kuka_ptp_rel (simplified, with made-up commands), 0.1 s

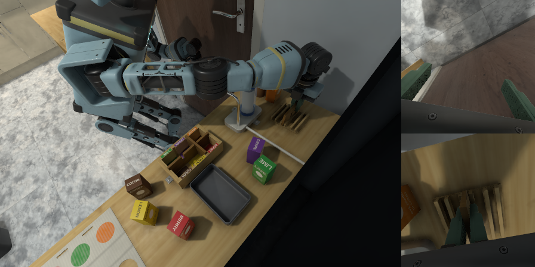R joints 121 17 -98 33 -84 84 -27, 707 -265 825, 1 0 -100, 68 -74 0, 7. L joints 23 28 -18 128 24 -108 32, 319 252 631, 0 0 -100, 0 100 0, 110. Torso joints 337. Base. Camera 412 -752 1399, -11 58 -81, 99 -3 -15

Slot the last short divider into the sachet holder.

R: PTP_REL {A1 0.19, A2 0.04, A3 0.03, A4 0.08, A5 0.02, A6 0.19, A7 0.04}
R: GRIP(0.2)
